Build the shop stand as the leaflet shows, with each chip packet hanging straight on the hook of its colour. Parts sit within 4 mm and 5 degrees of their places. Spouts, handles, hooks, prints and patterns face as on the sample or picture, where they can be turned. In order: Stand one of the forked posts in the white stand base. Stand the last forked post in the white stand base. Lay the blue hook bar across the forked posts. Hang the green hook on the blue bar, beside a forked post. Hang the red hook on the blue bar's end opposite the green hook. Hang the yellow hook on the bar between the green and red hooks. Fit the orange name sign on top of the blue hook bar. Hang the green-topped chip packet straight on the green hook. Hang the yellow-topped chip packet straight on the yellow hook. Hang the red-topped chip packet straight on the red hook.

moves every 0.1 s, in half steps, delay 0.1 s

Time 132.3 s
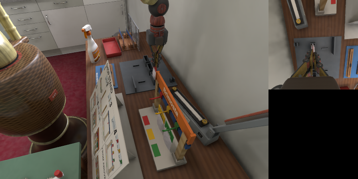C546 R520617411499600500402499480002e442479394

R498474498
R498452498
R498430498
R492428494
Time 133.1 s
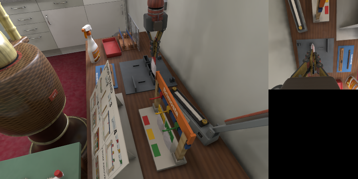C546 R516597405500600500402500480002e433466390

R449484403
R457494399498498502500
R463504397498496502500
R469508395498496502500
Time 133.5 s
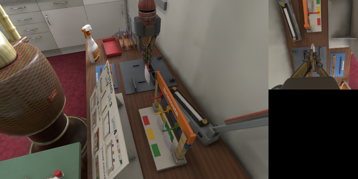C546 R506595385499600500402500479002e426458380

R475512393498498502500
R479514391498498502500
R487518392
R493518396498500502500
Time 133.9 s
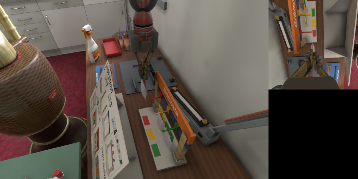C546 R502598362498600500403498478002e425457369

R501520408498500502500
R506518422
R508514446
R509510468
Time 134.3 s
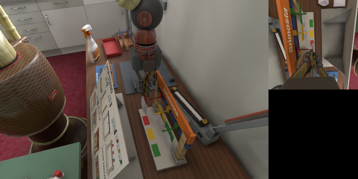C546 R502603344497600500403497478002e428461360

R506504486
hold
hold
hold
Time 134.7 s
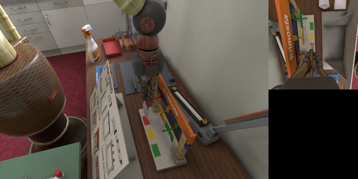C546 R504604341497600499403497477002e429463357

hold
hold
R500498500
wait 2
R498496500
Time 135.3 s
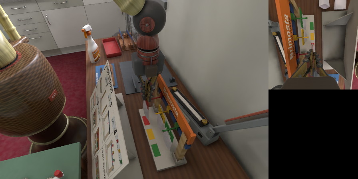C546 R504604342497600499403497478002e430463357

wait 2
R500498502502500494500
R502498504504500488500
R504498504504500484500
R508496504504500484500
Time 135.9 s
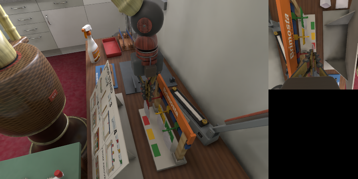C546 R504604342501600500403501478002e428462357

R510498504504500490500
R514500504
R518500503
R518500503500500498500
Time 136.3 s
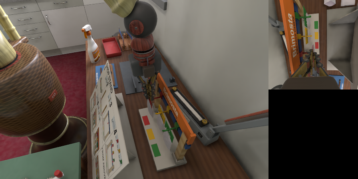C546 R507604343508600502403509478002e427462357

R518498503
R516498504
R514498504
R508498502
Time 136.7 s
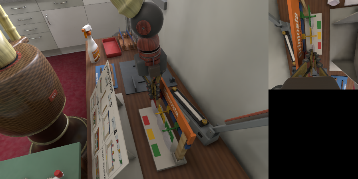C546 R511605344509600502403509478002e429464358

hold
R500496500
hold
hold
hold
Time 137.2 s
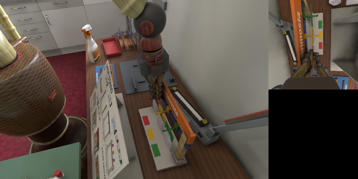C546 R513605344509600502403510478002e430464358

R498500496
R500502494
hold
hold
hold
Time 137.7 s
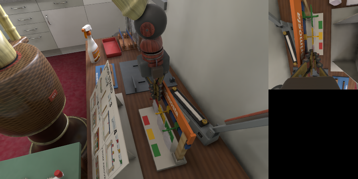C546 R513606344509600502403510478002e431465357

R496496500500500500510
R498496500500500500503
hold
R498498498
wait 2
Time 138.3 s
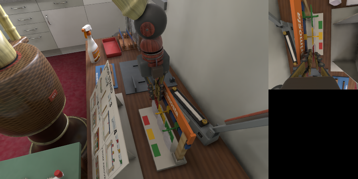C546 R513606344509600502403509478014e431465357

hold
hold
hold
hold
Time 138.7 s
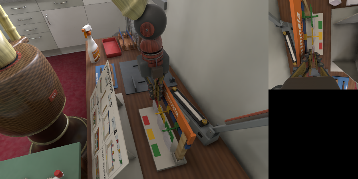C546 R513606344509600502403509478008e431465357

hold
hold
hold
R496478498
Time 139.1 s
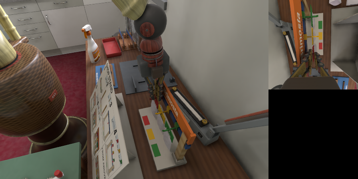C546 R513606344509600502403509478008e431465357

R494458498
R486432496
R476418495500500500532
R468408493
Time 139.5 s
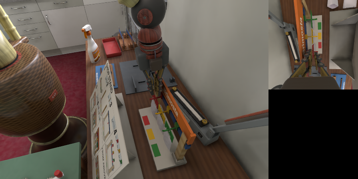C546 R511597343509600502403510478008e427460358

R464408491
R458412489
R454420489
R452438489
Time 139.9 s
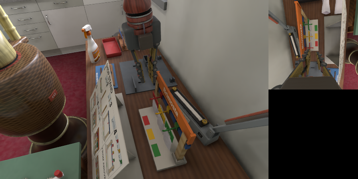C546 R503578342510599502403510478026e415449359

R452458487
R460478489
R470490491
R484496494
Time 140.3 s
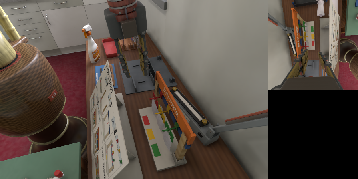C546 R495571340510599502403510478040e405442360

hold
hold
hold
hold
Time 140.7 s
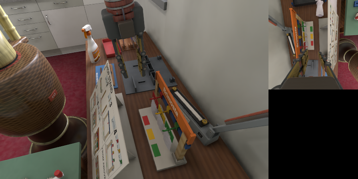C546 R494571339509600502403509478040e404441360

hold
hold
hold
hold
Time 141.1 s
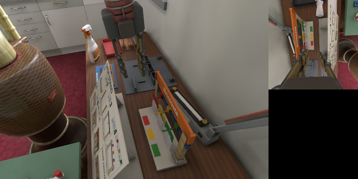C546 R493571339509600502403509478040e404441360

hold
hold
hold
hold
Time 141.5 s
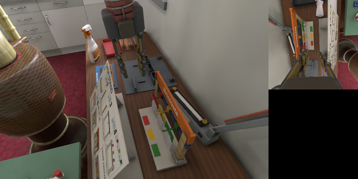C546 R493571339509600502403509478040e404441360

hold
hold
hold
hold
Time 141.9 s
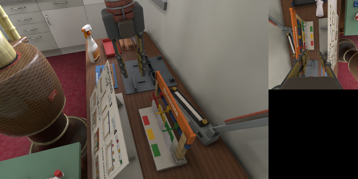C546 R493571339509600502403509478040e404441360

hold
hold
hold
hold
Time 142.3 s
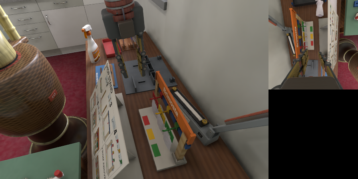C546 R493571339509600502403509478040e404441360

done
